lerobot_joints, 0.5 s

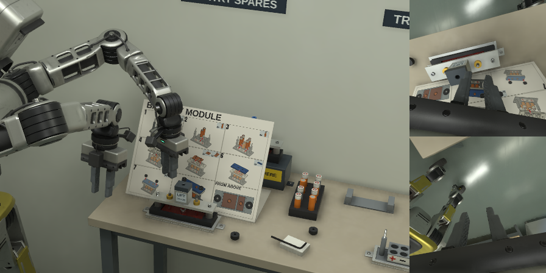R joints 117 1 -111 96 -61 79 12, 348 27 196, -5 -17 -98, 95 -30 0, 32. L joints 113 42 -124 94 -74 71 99, 480 229 152, 1 0 -100, -81 59 0, 22. Torso joints 477. Base. Camera 842 -1295 1078, -15 88 -46, 98 18 3
{"right_j1.pos": 116.6, "right_j2.pos": 0.8, "right_j3.pos": -111.1, "right_j4.pos": 96.2, "right_j5.pos": -61.4, "right_j6.pos": 78.5, "right_j7.pos": 12.1, "right_grip.pos": 29, "left_j1.pos": 112.6, "left_j2.pos": 41.5, "left_j3.pos": -124.2, "left_j4.pos": 93.9, "left_j5.pos": -73.9, "left_j6.pos": 70.7, "left_j7.pos": 98.7, "left_grip.pos": 20, "t1.pos": 476.9, "forward.pos": 0.0, "left.pos": 0.0, "turn_left.pos": 0.0}

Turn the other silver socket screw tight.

{"right_j1.pos": 116.7, "right_j2.pos": 0.8, "right_j3.pos": -111.1, "right_j4.pos": 96.1, "right_j5.pos": -61.4, "right_j6.pos": 78.6, "right_j7.pos": 12.1, "right_grip.pos": 29, "left_j1.pos": 111.6, "left_j2.pos": 45.5, "left_j3.pos": -126.6, "left_j4.pos": 102.0, "left_j5.pos": -78.6, "left_j6.pos": 67.1, "left_j7.pos": 154.5, "left_grip.pos": 20, "t1.pos": 476.6, "forward.pos": -0.1, "left.pos": 0.0, "turn_left.pos": 0.0}
